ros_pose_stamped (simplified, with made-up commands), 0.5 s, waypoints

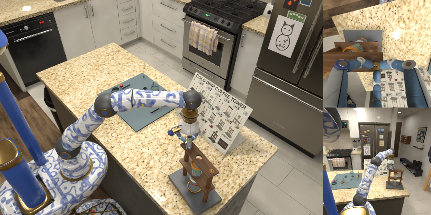R 458 -365 277, 1 1 -100, 65 76 1, 15, tips 0 -18 133, 12 6 133, -13 7 132. Base. Camera -105 -838 1163, 48 55 -68, 75 -66 0
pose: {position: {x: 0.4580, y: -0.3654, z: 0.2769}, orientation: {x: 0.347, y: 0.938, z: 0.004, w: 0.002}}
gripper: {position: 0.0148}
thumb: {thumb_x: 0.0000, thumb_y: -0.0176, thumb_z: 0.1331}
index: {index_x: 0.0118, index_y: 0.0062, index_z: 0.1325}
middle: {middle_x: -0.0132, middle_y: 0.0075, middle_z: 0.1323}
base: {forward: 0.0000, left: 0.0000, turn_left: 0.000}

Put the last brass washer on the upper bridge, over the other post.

pose: {position: {x: 0.4566, y: -0.3679, z: 0.2754}, orientation: {x: 0.347, y: 0.938, z: 0.004, w: 0.001}}
gripper: {position: 0.0004}
thumb: {thumb_x: 0.0000, thumb_y: -0.0140, thumb_z: 0.1309}
index: {index_x: 0.0073, index_y: 0.0038, index_z: 0.1294}
middle: {middle_x: -0.0085, middle_y: 0.0049, middle_z: 0.1294}
